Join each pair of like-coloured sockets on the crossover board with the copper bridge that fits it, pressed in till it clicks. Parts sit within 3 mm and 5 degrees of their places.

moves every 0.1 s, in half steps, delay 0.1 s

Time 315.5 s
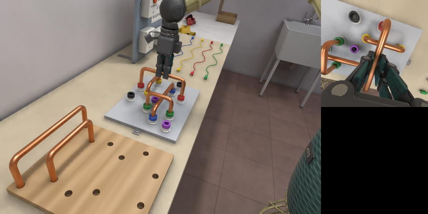C535 R517593441501600501536499593013e618478473

R499526498
R499524498
R500524500
R502526499500500500500
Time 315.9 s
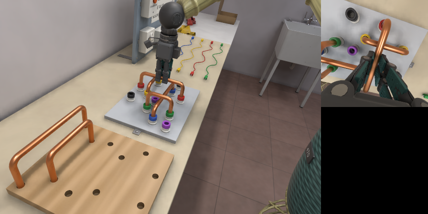C535 R517598441501600500536499593013e616480473

R500534500e484504496
R500538500e484506496
Re485510500
R502538499
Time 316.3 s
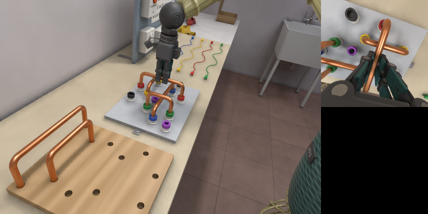C535 R517598441500600501536499593013e616480473

hold
hold
R499524498
R499510498
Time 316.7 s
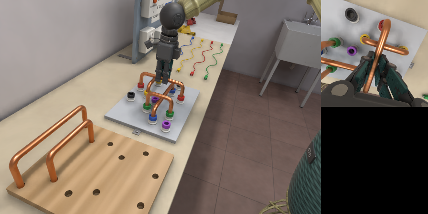C535 R517598441499600501536499593013e616480473

R501502498
R501496498
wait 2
R499498498500500500500
hold
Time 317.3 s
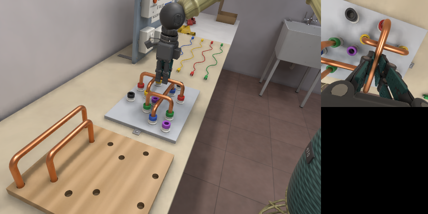C535 R517598441499600501536499593013e616479473

hold
hold
R502498499500500500520
hold
hold
